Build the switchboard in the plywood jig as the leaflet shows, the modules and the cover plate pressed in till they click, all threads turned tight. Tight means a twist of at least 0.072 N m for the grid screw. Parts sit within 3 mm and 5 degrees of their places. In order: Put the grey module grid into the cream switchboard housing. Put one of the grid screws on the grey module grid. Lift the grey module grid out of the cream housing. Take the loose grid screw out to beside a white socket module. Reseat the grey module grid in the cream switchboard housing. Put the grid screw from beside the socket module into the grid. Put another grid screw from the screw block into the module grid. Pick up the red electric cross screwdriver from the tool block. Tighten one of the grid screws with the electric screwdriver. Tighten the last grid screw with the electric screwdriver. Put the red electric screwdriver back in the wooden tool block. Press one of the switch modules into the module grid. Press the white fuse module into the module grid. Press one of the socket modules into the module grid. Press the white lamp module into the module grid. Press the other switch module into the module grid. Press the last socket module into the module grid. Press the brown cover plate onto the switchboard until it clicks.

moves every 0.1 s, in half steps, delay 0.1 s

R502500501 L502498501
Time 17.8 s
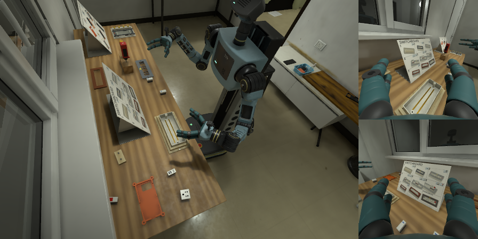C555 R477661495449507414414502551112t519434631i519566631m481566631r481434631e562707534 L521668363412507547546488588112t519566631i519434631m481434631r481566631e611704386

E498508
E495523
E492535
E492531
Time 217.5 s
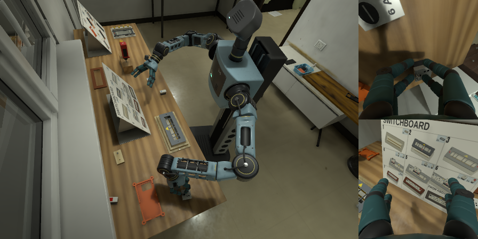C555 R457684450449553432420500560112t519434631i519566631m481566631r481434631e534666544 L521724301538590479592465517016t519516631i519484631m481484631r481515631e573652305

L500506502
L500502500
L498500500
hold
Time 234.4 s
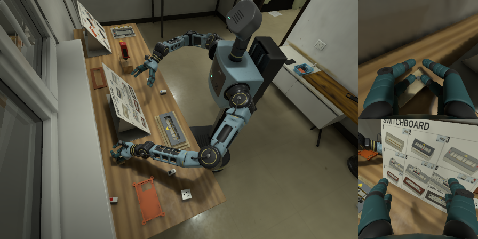C555 R457684450449553432420500560112t519434631i519566631m481566631r481434631e534666545 L431723348418554518521500598013t519516630i519487630m481486630r481513630e546667319

Lt500500501
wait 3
L502500500
L502502500
hold
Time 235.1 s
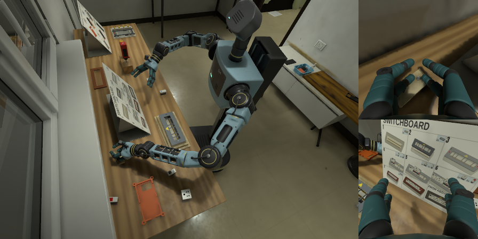C555 R457684450449553432420500560112t519434631i519566631m481566631r481434631e534666545 L431723348418554518521500598015t519516631i519485631m481485631r481515631e546667319

L502502500
hold
hold
Lt500495500i500505500m500504500r500496500
hold
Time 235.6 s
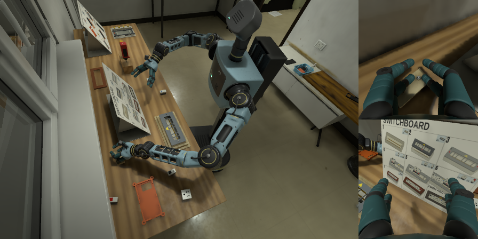C555 R457684450449553432420500560112t519434631i519566631m481566631r481434631e534666545 L431723348418554518522500598015t519515631i519485631m481485631r481515631e546667319

Lt500495500m500504500r500496500
Lt500495500i500505500m500504500r500495500
Lt500495500i500505500m500504500r500495500
Lt500495500i500505500m500499500r500499500
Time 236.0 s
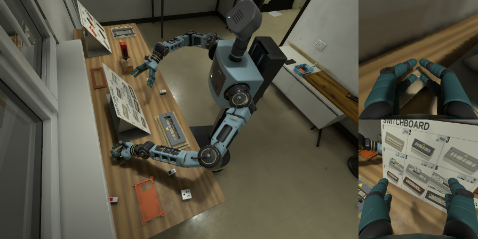C555 R457684450449553432420500560112t519434631i519566631m481566631r481434631e534666545 L431723348418554518522500598003t519509631i519490631m481489631r481512631e546667319

L502500500t500496500i500505500m500499500
L502498500t500498499i500504498m500506498r500494498
L502496500t500495496i500508495m500512495r500489495
L502492500t500498498i500504498m500507498r500494498
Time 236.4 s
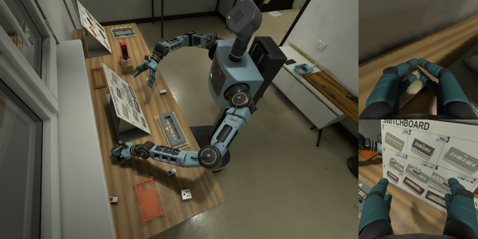C555 R457684450449553432420500560112t519434631i519566631m481566631r481434631e534666544 L431723348418555518521500598000t519506631i519493631m481489631r481511631e546667319

Li500503498m500505498
L502492502
hold
hold
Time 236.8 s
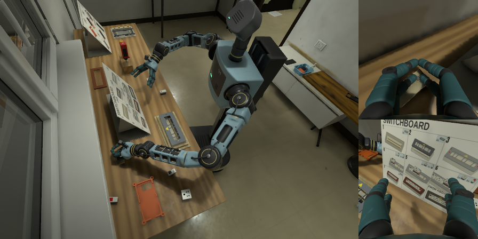C555 R457684450449553432420500560112t519434631i519566631m481566631r481434631e534666545 L431722348418554518521500598000t519506630i519493630m481489631r481511631e546667319

hold
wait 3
L504484501
L506466501500502502500
L518442498500506502500
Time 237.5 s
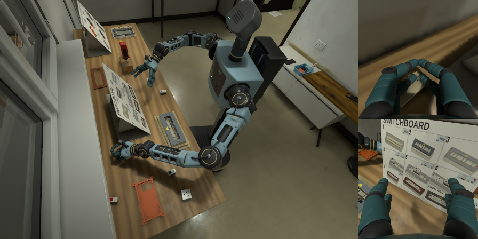C555 R456684450449553432420500560112t519434631i519566631m481566631r481434631e534666545 L431721348418554518522500598000t519506630i519493630m481489631r481511631e546666319

L538426501502514502500
L570422506502524502500e549430450
L597428513502536502500e566418446
L612438521502542500500e577430452
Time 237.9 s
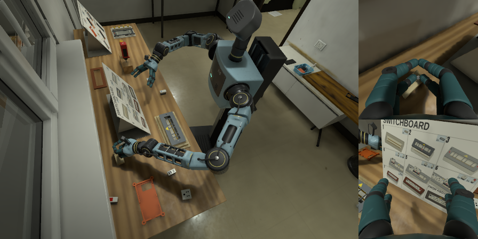C555 R456684450449553432420500560112t519434631i519566631m481566631r481434631e534666545 L438710348419553525530501595000t519506630i519493630m481489631r481511631e551660313

L615448530502546500500
L611458543504550503500
L607464557504552503500
L601468570504552503500
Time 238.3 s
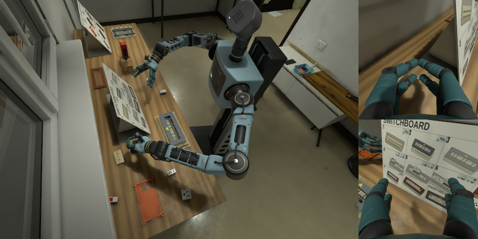C555 R457684450449553432420500560112t519434631i519566631m481566631r481434631e534666545 L456702353428553544552500585000t519506630i519493630m481489631r481511631e564650306

L599472584502550500500
L594478596500546498500
L589484605498542498500
L581492614497536495500
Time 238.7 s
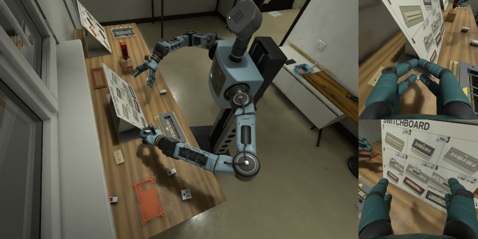C555 R457684450449553432420500560112t519434631i519566631m481566631r481434631e534666544 L472698367442552562573500569000t519506630i519493630m481489631r481511631e572648304

L575500619497530495500
L568508624498524498500
L563514628500520498500
L559520627500518498500e448520513
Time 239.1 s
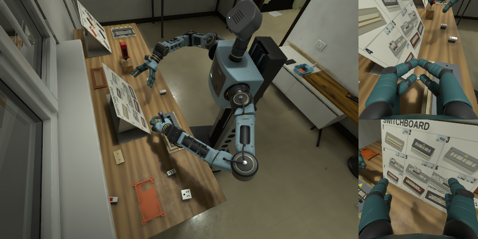C555 R457684450449553432420500560112t519434631i519566631m481566631r481434631e534666544 L484698386453555569583500556000t519506630i519493630m481489631r481511631e571649304

L555524627500516500500
L552530622502514500500
L545540611502512500500
L534550577
